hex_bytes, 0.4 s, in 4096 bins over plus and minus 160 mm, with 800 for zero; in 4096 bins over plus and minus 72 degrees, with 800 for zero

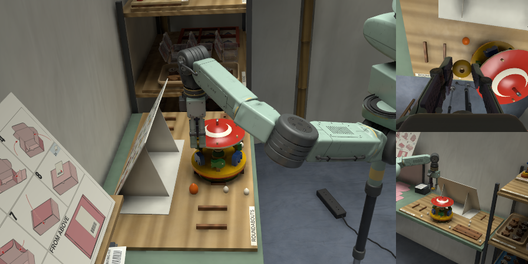R -40 682 1072, -1 100 0, -3 0 100, 34. Base. Camera 916, -3 53 85, 100 6 0

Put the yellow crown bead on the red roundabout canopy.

5E0BC36B08028008DFBAD800800800
